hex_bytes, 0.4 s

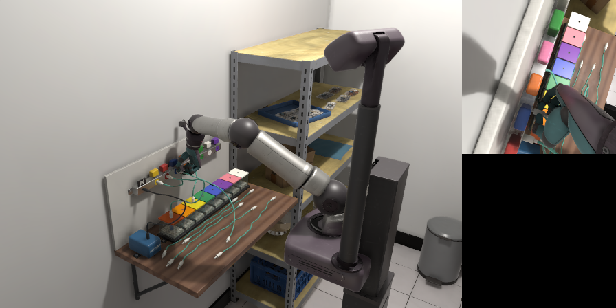R -216 785 1547, -64 69 -34, 48 70 52, 0, tips 16 36 106, 19 56 108, 6 45 63, -10 43 56, -22 42 51. Base. Camera 1854, 0 41 91, 100 0 0

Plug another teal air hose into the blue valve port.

8627DC8127F87F680DFFF8008008008007F47F3800800800800800800800800800800800800
